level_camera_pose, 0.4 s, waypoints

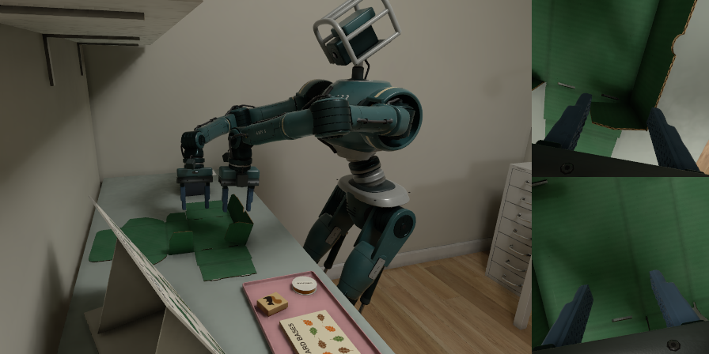R -219 453 1104, 5 96 -29, -95 -4 -30, 62. L -80 420 1015, -7 100 -3, 95 8 29, 60. Base. Camera 532, 0 30 95, 100 -2 0
R445613526505596471405496470062 L480605504493600497595508529060 B500500500

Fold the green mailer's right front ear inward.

R462607540488598484405484473062 L467615506491596528596501530077
